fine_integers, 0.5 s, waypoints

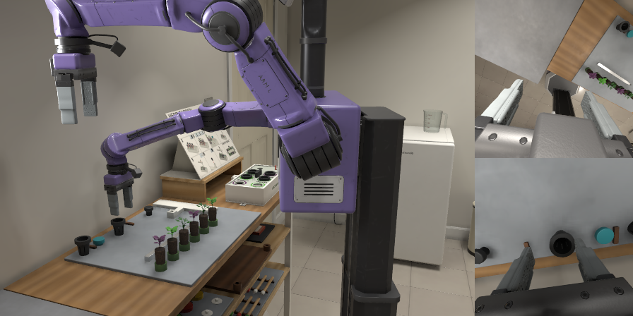R 644 -251 100, -2 0 -100, 31 95 -1, 64. L 545 220 484, 0 0 -100, 0 -100 0, 94. Base. Camera 154 1105 613, 7 -97 -24, -100 -7 -1
64418,-25107,10005,-4968,-30818,34,6364,54498,21999,48369,31414,2,25,9400,0,0,0

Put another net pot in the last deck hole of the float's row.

65675,-23975,6310,-4985,-30998,-29,6364,54407,21904,48433,31414,5,23,9400,3,-3,-3
